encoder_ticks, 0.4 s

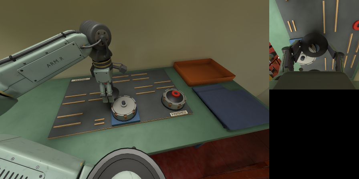R joints -73 108 64 122 -120 -101 -139, 574 39 967, 1 1 -100, 99 -14 1, 84. Torso joints 582. Base. Camera 236 -15 1313, 69 -13 -71, -18 -98 0
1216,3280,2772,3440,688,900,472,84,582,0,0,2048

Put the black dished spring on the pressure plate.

1241,3298,2723,3530,623,931,398,78,582,0,0,2048
